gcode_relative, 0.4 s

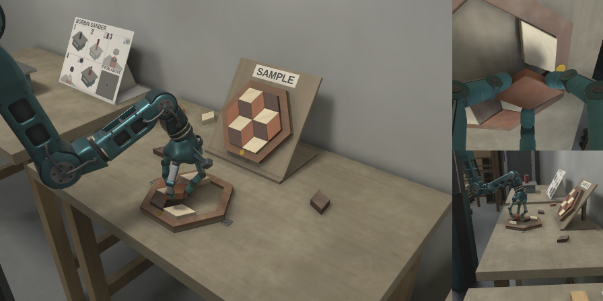R 413 83 71, -23 -1 -97, -97 4 23, 47, tips 0 -30 152, 28 16 152, -29 17 152. Base. Camera 307 -878 747, 21 83 -51, 96 -27 -4

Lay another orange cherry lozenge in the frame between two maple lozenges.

G91 G1 X0.3 Y-0.1 Z-19.3 A0.0 B0.0 C-0.7 S32.5
M100 (index) 0.0 1.0 0.0
M100 (middle) 1.3 -0.9 -0.2
